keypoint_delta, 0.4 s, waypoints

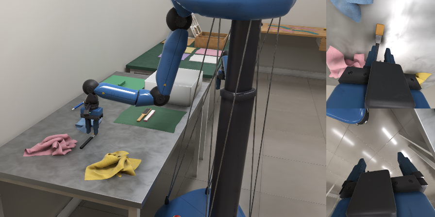R 422 742 2139, 0 100 0, -62 0 78, 94. L -312 764 1527, -1 100 0, 97 1 -26, 27. Base. Camera 1612, 2 38 92, 100 -4 0

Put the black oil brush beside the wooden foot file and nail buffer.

R500500500 L486503486501501500501501500 B500500500
